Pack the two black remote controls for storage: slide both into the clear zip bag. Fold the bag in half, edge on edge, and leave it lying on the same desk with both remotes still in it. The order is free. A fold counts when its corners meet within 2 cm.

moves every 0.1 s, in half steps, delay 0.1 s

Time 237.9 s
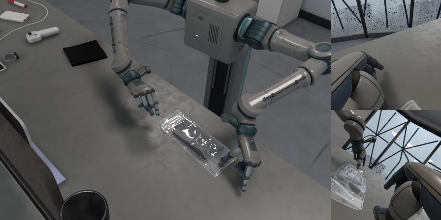C544 R494710465534576444539435435021t515520622i515575623m506536587r491531578l482533570e459656584 L556721404455583468452507588065t515510622i516397619m506464587r492469578l482468571e637667489

L499500496
hold
hold
hold
L500498500
L500496500
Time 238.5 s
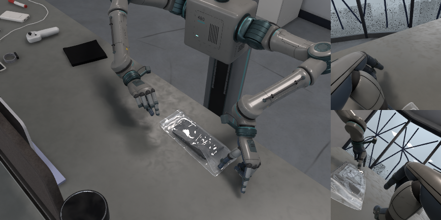C544 R494710465534576444539435435021t515520622i515575623m506536587r491531578l482533570e459656584 L556721404455583468452508588065t515510622i516397619m506464587r492469578l482468571e637667489

L500492500
L500488500
L500484500
L502480499499500503500
L508478499498500505500
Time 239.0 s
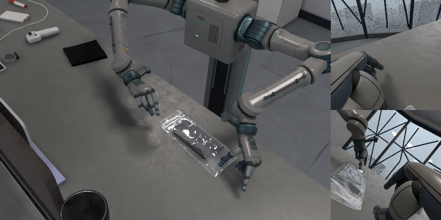C544 R494710465534576444539435435021t515520622i515575623m506536587r491531578l482533570e459656584 L556717404454583468452508587065t515510622i516397619m506464587r492469578l482468571e638666489

L513478499498500505500
L514478499496500506500
L513482499497500508500
L511488500496500506500
L508490499497500503500
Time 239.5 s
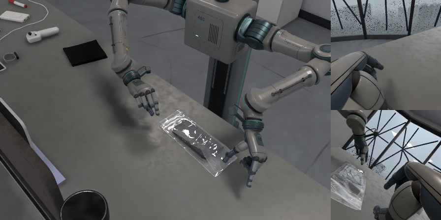C544 R494710465534576444539435435021t515520622i515575623m506536587r491531578l482533570e459656584 L559712403450579465452508587065t515510622i516397619m506464587r492469578l482468571e643671492

L504496499499500503500
hold
L500500500
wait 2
L494500502
L489502504501500497500
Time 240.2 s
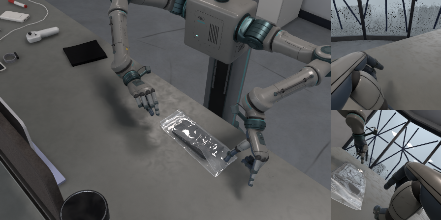C544 R494710465534576444539435435021t515520622i515575623m506536587r491531578l482533570e459656584 L560711403449578465452507587065t515510622i516397619m506464587r492469578l482468571e643672492

L479502506502500495500
L471502509504500494500
L464502512504500494500
L462504513504500494500
L468510511504500494500
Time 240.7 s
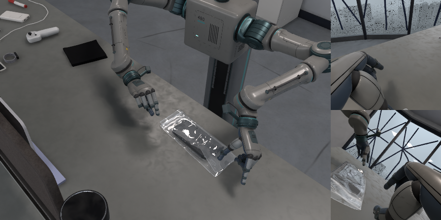C544 R494710465534576444539435435021t515520622i515575623m506536587r491531578l482533570e459656584 L553712406453582467452507587065t515510622i516397619m506464587r492469578l482468571e636664489

L477514507502500495500
L486518503e484498491
L494524500e491506493
L499524496e496508495
L502522493
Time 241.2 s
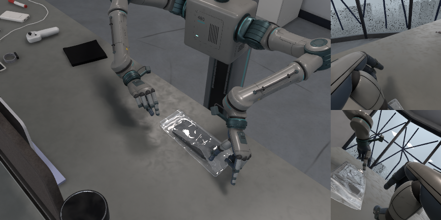C544 R494710465534576444539435435021t515520622i515575623m506536587r491531578l482533570e459656584 L548717407455583468452508588065t515510622i516397619m506464587r492469578l482468571e632662487

L505518491
L506512489
L508508488
L509504486
L509502484
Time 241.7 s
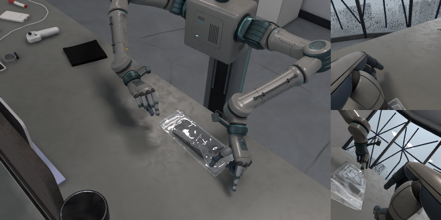C544 R494710465534576444539435435021t515520622i515575623m506536587r491531578l482533570e459656584 L550720404455583468452508588065t515510622i516397619m506464587r492469578l482468571e632663486

L509502486
L508502488
L504504490
L503504492
hold
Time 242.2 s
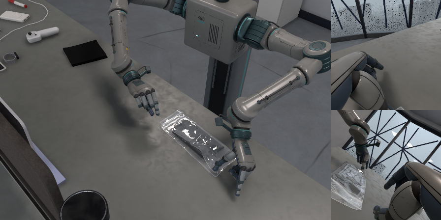C544 R494710465534576444539435435021t515520622i515575623m506536587r491531578l482533570e459656584 L551721401455583468452508588065t515510622i516397619m506464587r492469578l482468571e631664486

hold
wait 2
L500498500
L500494500
L500488500
L500484500
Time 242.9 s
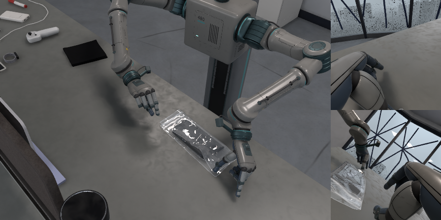C544 R494710465534576444539435435021t515520622i515575623m506536587r491531578l482533570e459656584 L552721400455583468452508588065t515510622i516397619m506464587r492469578l482468571e632664486

L504480500
L510478503499500503500
L517478506498500505500
L525478509496500506500
L528480510496500506500
